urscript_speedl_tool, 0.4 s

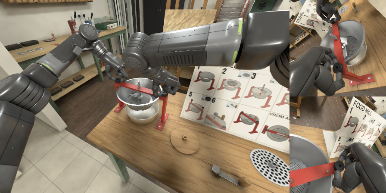R 71 295 350, 0 100 0, 92 0 39, 9, tips 14 29 106, 18 63 107, 7 45 63, -10 43 55, -22 42 51. L -133 294 461, 1 100 -1, -97 1 23, 8, tips 18 -32 106, 20 -65 107, 6 -45 63, -10 -43 56, -22 -41 51. Base. Camera 1281, -1 65 76, 100 2 0

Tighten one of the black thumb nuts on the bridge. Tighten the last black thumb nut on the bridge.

speedl(in_tool([0.001, 0.002, 0.000, 0.00, 0.00, -0.01]), a=5) # right
rq_move(255) # right
set_thumb([0.000, 0.000, 0.000]) # right
set_index([0.000, 0.000, 0.000]) # right
set_middle([0.000, 0.000, 0.000]) # right
set_ring([0.000, 0.000, 0.000]) # right
set_little([0.000, 0.000, 0.000]) # right
speedl(in_tool([-0.001, 0.002, -0.001, 0.02, 0.01, 0.01]), a=5) # left
rq_move(255) # left
set_thumb([-0.002, 0.001, 0.003]) # left
set_index([-0.003, -0.006, 0.006]) # left
set_middle([0.000, 0.000, 0.000]) # left
set_ring([0.000, 0.000, 0.000]) # left
set_little([0.000, 0.000, 0.000]) # left
set_base([0.000, 0.000, 0.000])
